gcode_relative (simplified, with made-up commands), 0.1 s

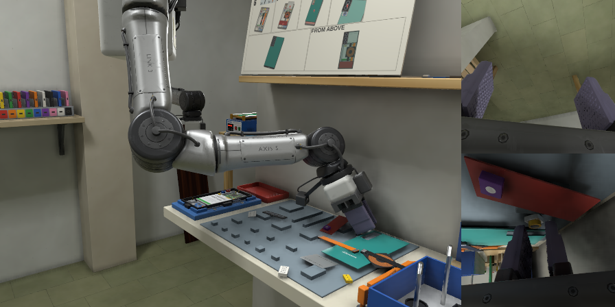R 470 -462 26, 46 -30 -84, 54 84 -1, 19. L 140 235 49, 0 0 -100, 0 100 0, 94. Base. Camera 122 -1128 314, 11 97 -21, 99 -11 1

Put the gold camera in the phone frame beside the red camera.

T1 G91 G1 X0.0 Y0.0 Z0.0 A0.0 B0.0 C0.0 S16.0
